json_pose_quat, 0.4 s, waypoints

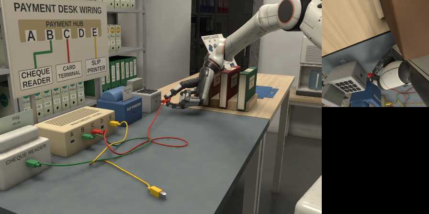R 814 -186 922, 64 74 -22, -26 -6 -96, 0, tips 22 61 176, 22 90 178, 9 64 89, -14 61 79, -31 59 72. Base. Camera 21 728 1223, 65 -71 -27, -74 -68 0
{"arm": {"position": [0.814, -0.186, 0.922], "rotation": [0.602, -0.707, 0.330, -0.171], "gripper": 0.000, "thumb": [0.022, 0.061, 0.176], "index": [0.022, 0.090, 0.178], "middle": [0.009, 0.064, 0.089], "ring": [-0.014, 0.061, 0.079], "little": [-0.031, 0.059, 0.072]}, "base": [0.000, 0.000, 0.000]}

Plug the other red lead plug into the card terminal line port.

{"arm": {"position": [0.823, -0.183, 0.920], "rotation": [0.609, -0.701, 0.332, -0.167], "thumb": [0.023, 0.072, 0.172], "index": [0.024, 0.078, 0.174], "little": [-0.030, 0.059, 0.072]}}
